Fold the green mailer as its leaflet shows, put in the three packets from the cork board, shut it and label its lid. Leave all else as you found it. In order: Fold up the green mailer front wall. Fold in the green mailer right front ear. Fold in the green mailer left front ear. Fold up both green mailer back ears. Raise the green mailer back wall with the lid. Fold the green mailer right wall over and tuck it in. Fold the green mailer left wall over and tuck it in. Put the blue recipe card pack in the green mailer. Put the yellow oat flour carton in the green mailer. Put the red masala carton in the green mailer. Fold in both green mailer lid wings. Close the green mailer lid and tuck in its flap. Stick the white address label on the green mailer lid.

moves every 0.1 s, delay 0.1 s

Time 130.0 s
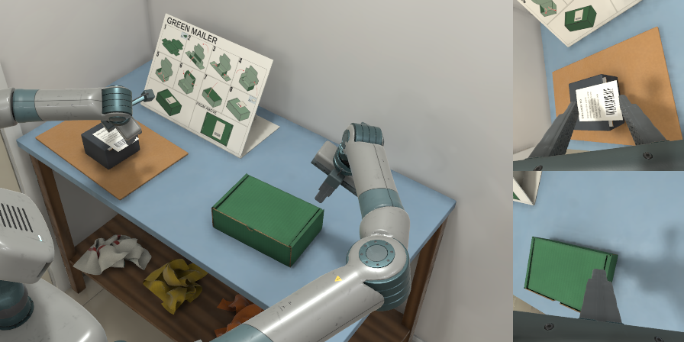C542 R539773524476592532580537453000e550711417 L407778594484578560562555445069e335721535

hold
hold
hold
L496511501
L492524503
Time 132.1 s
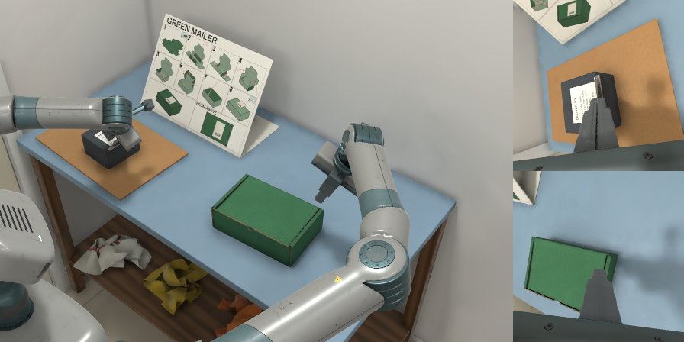C542 R539774524476592532580537453000e550712417 L406785595484578561562556445000e334724535

L498493501
L496486502
L494478504
L492472506
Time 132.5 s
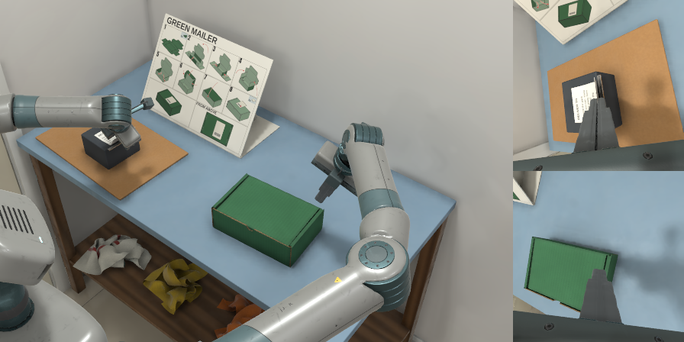C542 R539773524476592532580537453000e550712417 L406782595484578560562556444000e333723535

L490466507
L491461507501501500500
L505455500503508501500
L522455489506517501500e496482497
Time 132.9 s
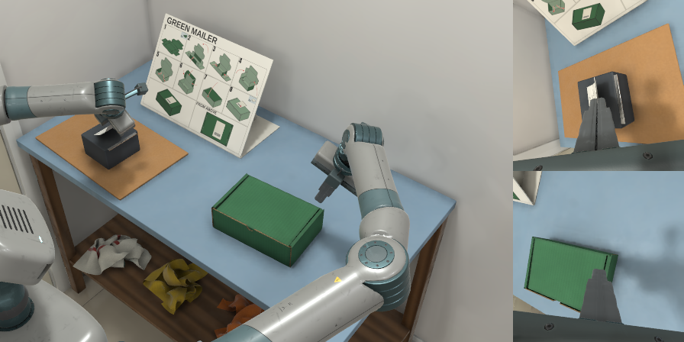C542 R539773524476592532580537453000e550712417 L403773598484578561562556444000e331719534

L543467475508522501500e507485500
L557483464508523501500e516492503
L567496457508523501500e527498506
L570500455507524501500e532499506
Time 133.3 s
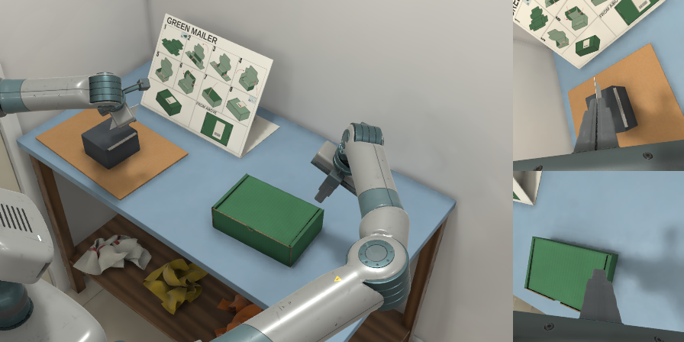C542 R538773524476592532580537453000e550711417 L414761591498573569548561437000e332714533

L570501455507524501500
L570500454507524501500
L570501454507524501500
L570501453507524500500e540503504
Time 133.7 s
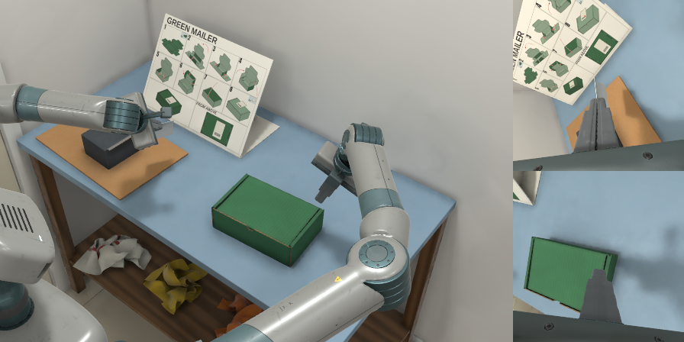C542 R539774524476592532580537453000e550712417 L439761577516567573528568432000e343714535

L570501453508524500500e542500502
L570501452508526500500
L570501452508527501500
L570501452508527501500e540506499
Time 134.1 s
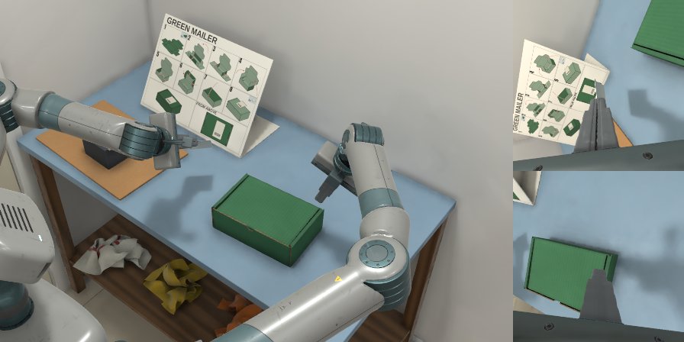C542 R539774524476592532580537453000e550712417 L463762561536560571508574433000e357714536

L570501452509527501500e542504497
L569502451509527500500e543504495
L569502451509527500500e542505494
L566503452508526501500e541507493
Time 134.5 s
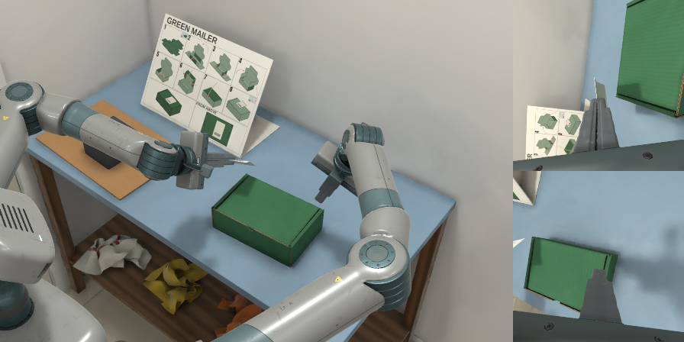C542 R539774524476592532580537453000e550711417 L488763545557554562486580442000e372715535

L553509461506521501500e533509494
L538514472504515500500
L520513484502509499500
hold
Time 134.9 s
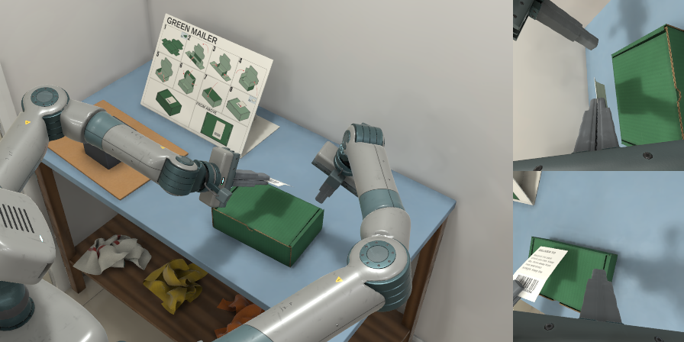C542 R539774524476592532580537453000e550712417 L507766531571551550472584454000e384717533

hold
hold
hold
hold
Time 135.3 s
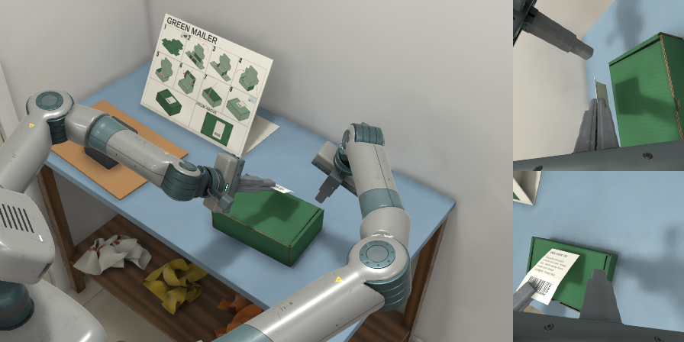C542 R539773524476592532580537453000e550712417 L510768529573550547471585456000e385719533

hold
L498499501
hold
hold
hold
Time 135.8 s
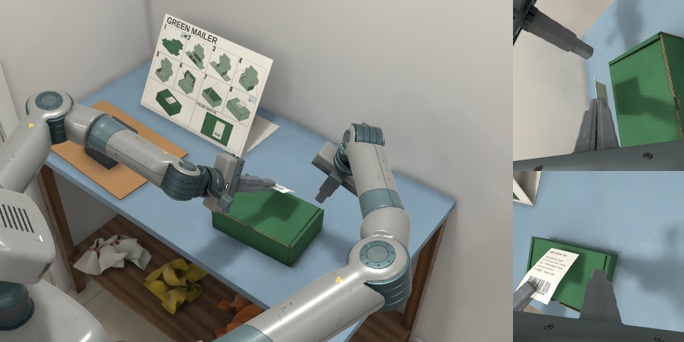C542 R539774524476592532580537453000e550712417 L509768529573550547471585456000e385719533

hold
L499509498
R498499500 L499519497
R490503506 L496525493
R481507513 L493525490501501500500
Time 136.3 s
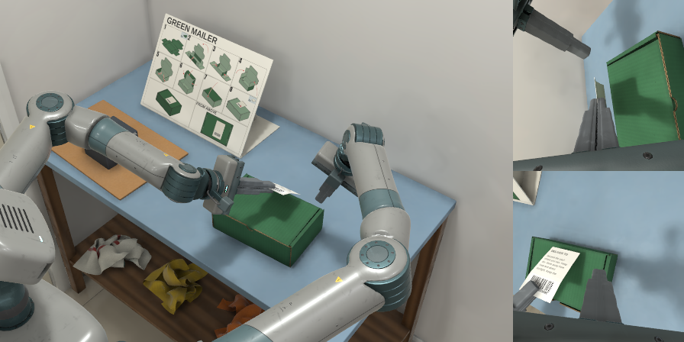C542 R539774524476592532580537453000e550712417 L509772529573550547471585456000e385723534

R471511520 L491525487
R466513525 L490526488e502520500
R463516527 L492524490500500500500e503517501
R464520526500501500500 L494521492
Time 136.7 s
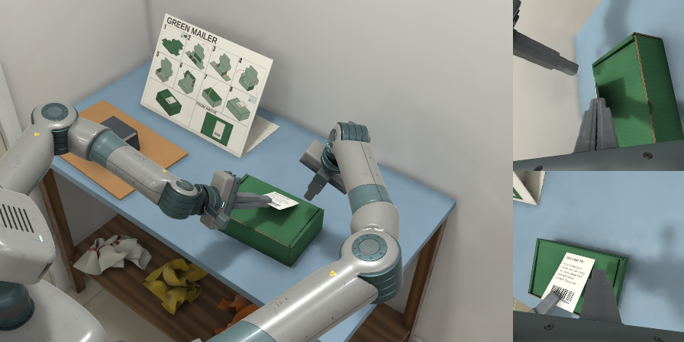C542 R529778531476592532580537453000e546714425 L507781525573549547470585457000e385730534

R468523522 L496517495
R473524518 L497512496
R482522511e489510516
R490518505e494510509 L499502498
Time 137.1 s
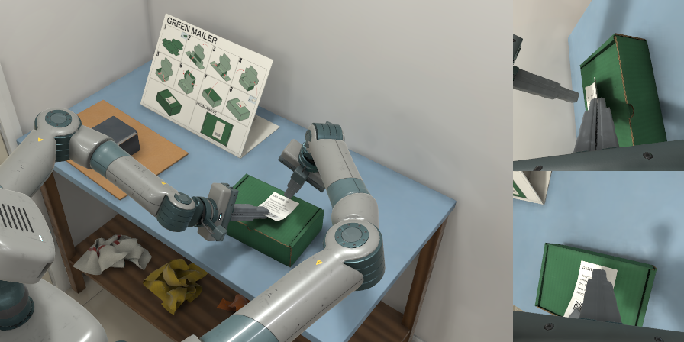C542 R519786538476592531580537452000e541718433 L506787524573550547470585456000e385733534

R497512501e497508505
R499509499
hold
hold
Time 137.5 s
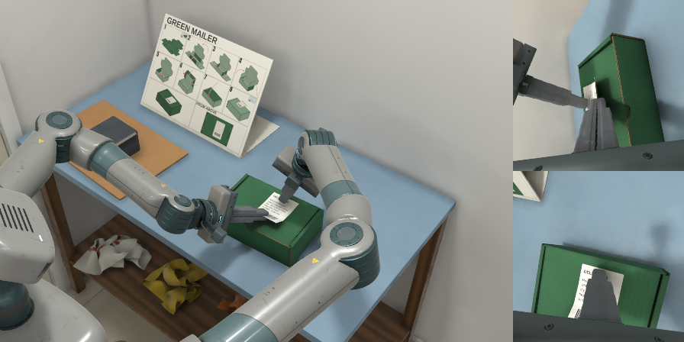C542 R518790539476592532580537452000e541719433 L506787523573550547470585457000e385734534

hold
R499504499 L500497500
L499496499500500500512
L493496491
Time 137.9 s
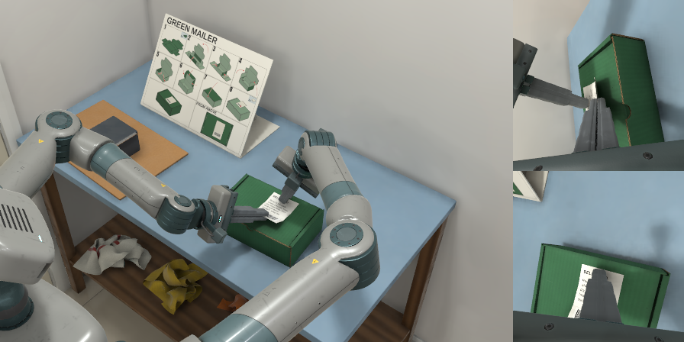C542 R518790539476592532579537452000e541719433 L506787523573550547470585456000e386734534

L486498480
L479500471
L477504467e502507499
L482512473e504511498
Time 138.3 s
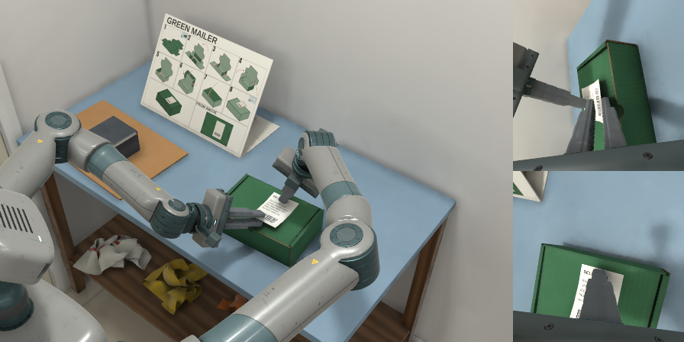C542 R518790539476592532579537452000e541719433 L502787518573550547470585457012e385734534

L489520483500500500488
L496523494
R499504498 L500519501
R497504495 L501511502
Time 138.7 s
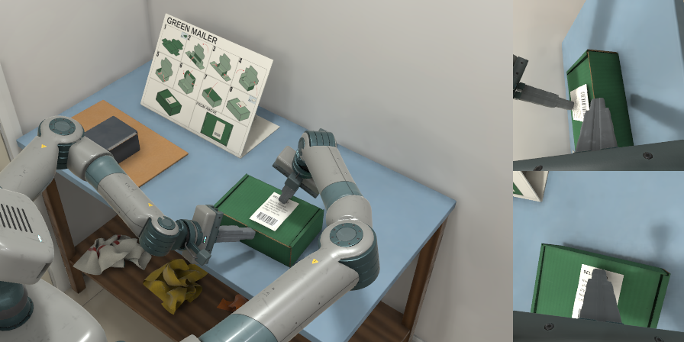C542 R518790539476592532579537452000e541719433 L497792511573550547470585457000e386739533

R494504490
R488505483
R484506476 L499499500
R479507471
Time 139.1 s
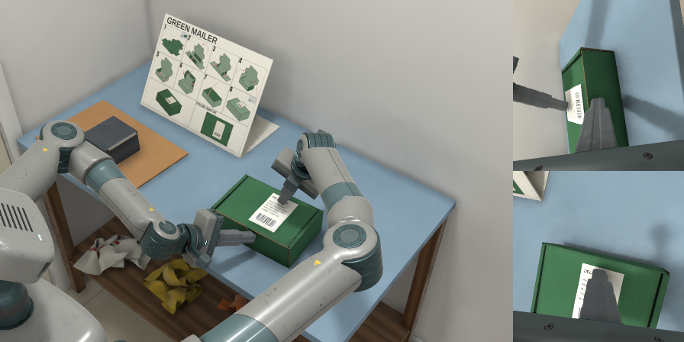C542 R517790538477591533579538452000e542718431 L498795512573550547470585456000e386741533

R478507468
R476508466e510494484
R476508466
R477507468
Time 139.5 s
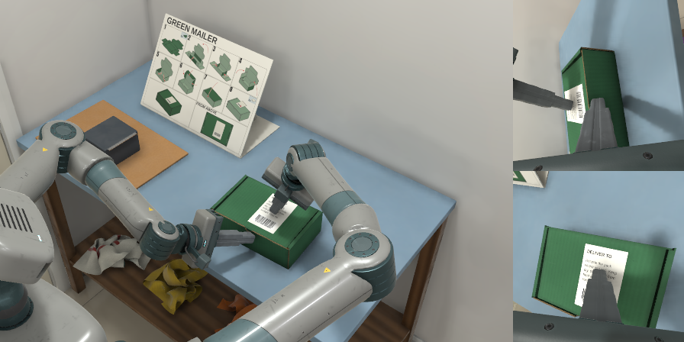C542 R510790528477591534580537453000e548715423 L497795511573550547470585456000e386741533

R480507472
R485507480
hold
hold
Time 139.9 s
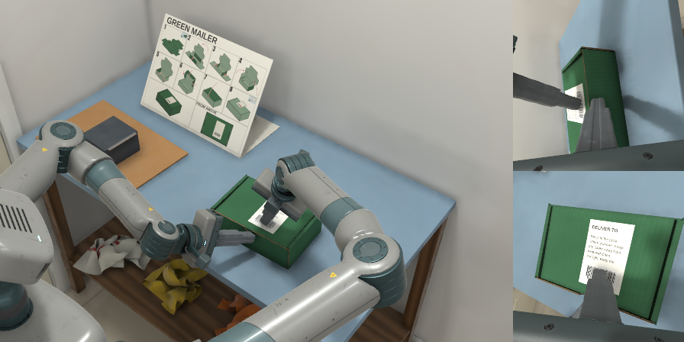C542 R505790521477591534580537453000e549713420 L497795511573550547470585456000e386741533

hold
R496506495
hold
R497501496 L498498498
R498492497 L494494492
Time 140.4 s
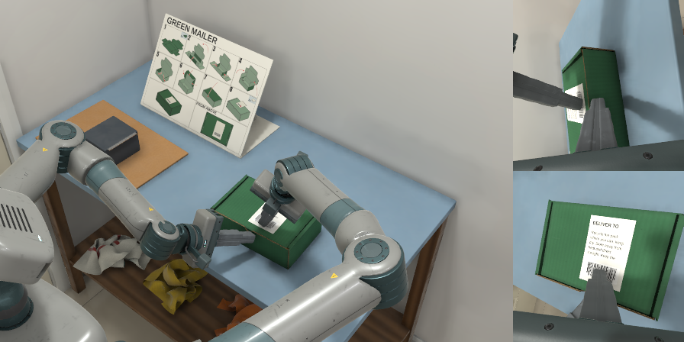C542 R504791520477591533580538452000e549713419 L497795511573550547470585456000e386741533

R503477495 L487482491497500502500
R512456491e502481489 L478464495493500505500e482462507
R523445482e507476477 L468452507489500508500e464444510
R532447473e511479468 L462451520486500510500
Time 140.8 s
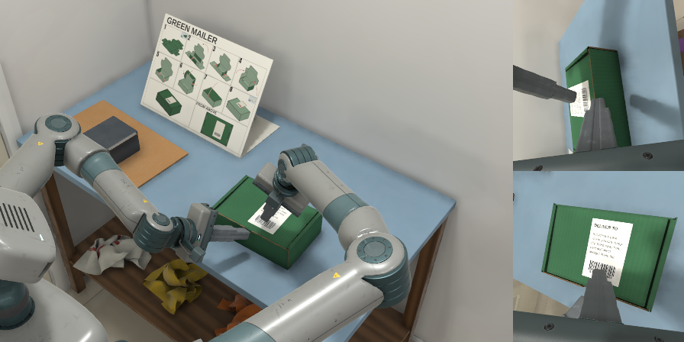C542 R507782518476592532579537452000e550711417 L493788510571554545468582453000e384736534

R540455466e514485462 L459457533485500510500
R545461462 L458463542484500510500
R544466463500500500540 L461468542486500509540
R537471467500500500540 L466473537488500507540
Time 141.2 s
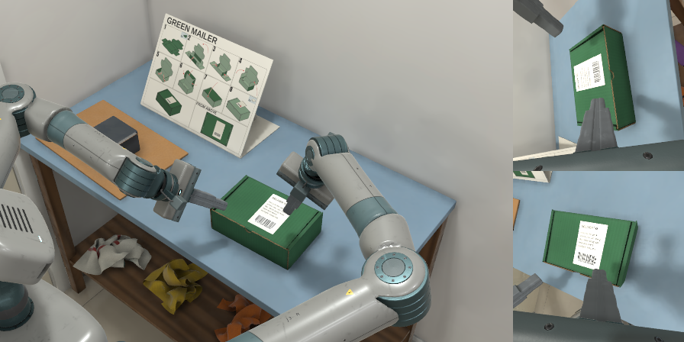C542 R521767507476592532579537452000e555704404 L479774521564569534459568439003e364717537

R527479476500500499540 L476480526491500505540
R515489486499500499530 L486489515495500503530
hold
hold
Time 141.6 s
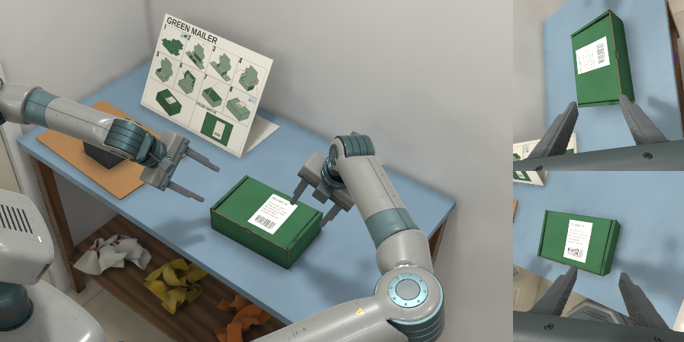C542 R530760499477592532580537452070e558703394 L471767530560576527455559433070e349709535

hold
hold
hold
hold
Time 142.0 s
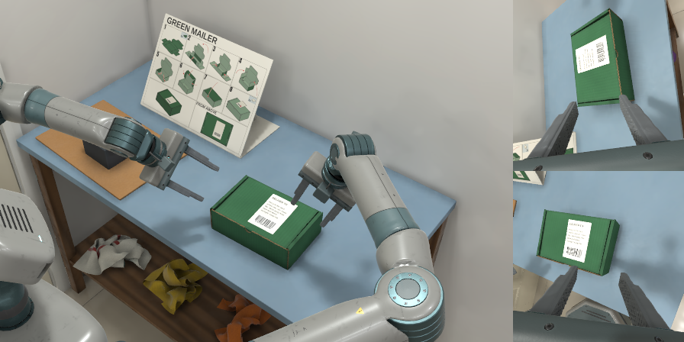C542 R530760499477592532580537452070e558703394 L471768530559576527455559433070e349709535

hold
hold
R499499500 L499500499
hold
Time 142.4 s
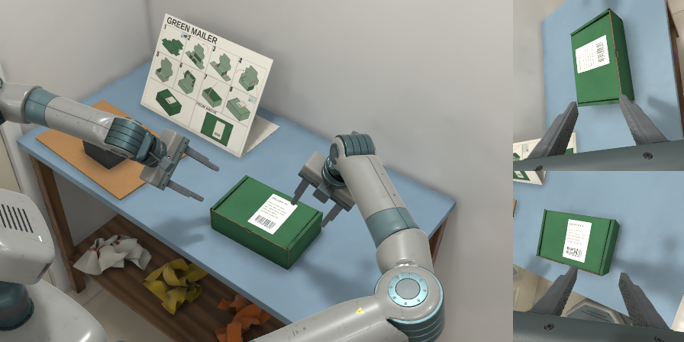C542 R530760499477592531580537452070e558703394 L471768530559576527455559433070e350709535

hold
R499499500 L499500500
done
